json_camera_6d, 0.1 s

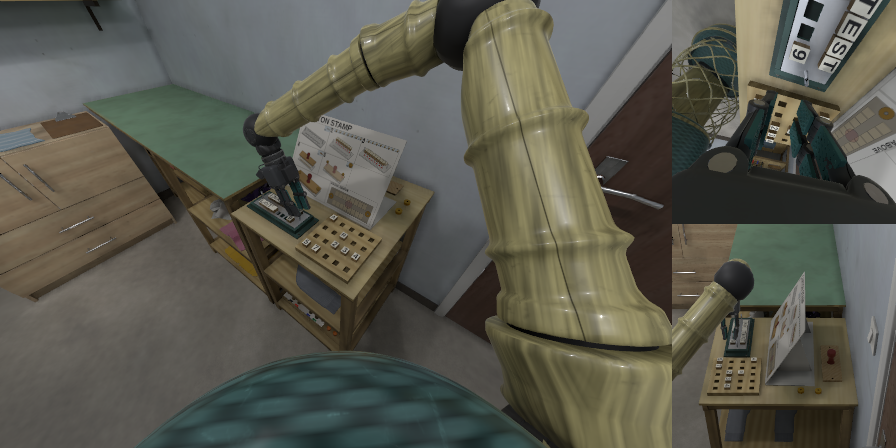R -118 -52 690, 33 81 48, 61 -57 55, 29. Head -5 46. Camera 565, 0 -70 -71
{"arm": {"position": [-0.118, -0.052, 0.690], "rotation": [-0.721, -0.106, 0.685, 0.609, -0.570, 0.552], "gripper": 0.029}, "head": [-0.083, 0.795]}

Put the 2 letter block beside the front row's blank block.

{"arm": {"position": [-0.073, -0.029, 0.668], "rotation": [-0.718, -0.101, 0.688, 0.611, -0.565, 0.555], "gripper": 0.029}, "head": [-0.083, 0.795]}
